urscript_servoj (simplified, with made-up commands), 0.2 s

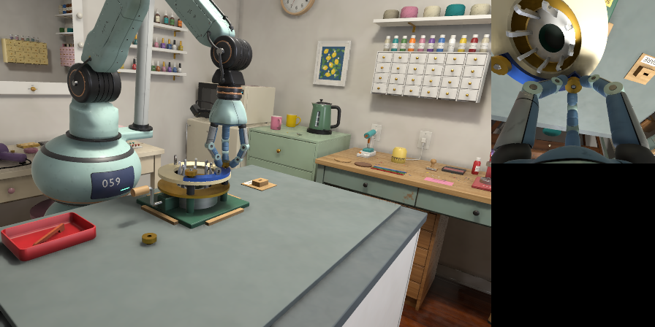R joints -6 26 99 -1 49 -70, 499 56 130, 0 0 -100, 23 97 0, 22, tips 0 -18 148, 16 11 147, -18 9 147. Torso joints 310. Base. Camera 1036 -553 334, -59 76 -25, 78 63 7
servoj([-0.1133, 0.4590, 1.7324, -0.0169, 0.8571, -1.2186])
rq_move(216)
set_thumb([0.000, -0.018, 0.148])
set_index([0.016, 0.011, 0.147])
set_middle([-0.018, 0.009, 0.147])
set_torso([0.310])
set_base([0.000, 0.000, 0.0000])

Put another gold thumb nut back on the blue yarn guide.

servoj([-0.1134, 0.4614, 1.7313, -0.0160, 0.8542, -1.2252])
set_thumb([0.000, -0.019, 0.148])
set_base([0.000, 0.000, 0.0001])
